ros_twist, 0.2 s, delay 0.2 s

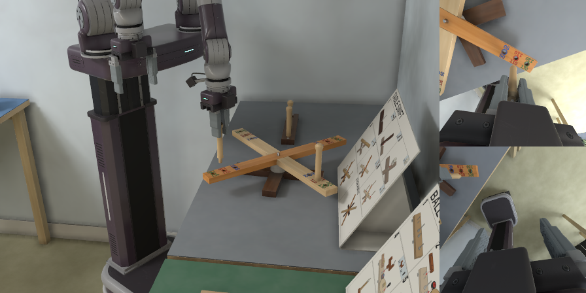R 291 -253 336, 0 0 -100, -10 -99 0, 94. L 431 -89 184, 0 0 -100, 0 -100 0, 20. Base. Camera 1361 -1038 739, -64 65 -41, 72 69 -4

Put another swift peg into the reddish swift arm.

right_twist: {linear: {x: -0.002, y: 0.000, z: 0.001}, angular: {x: 0.00, y: 0.00, z: 0.00}}
right_gripper: {position: 0.094}
left_twist: {linear: {x: 0.010, y: -0.004, z: -0.026}, angular: {x: 0.00, y: 0.00, z: 0.00}}
left_gripper: {position: 0.018}
cmd_vel: {linear: {x: 0.000, y: 0.000}, angular: {z: 0.00}}
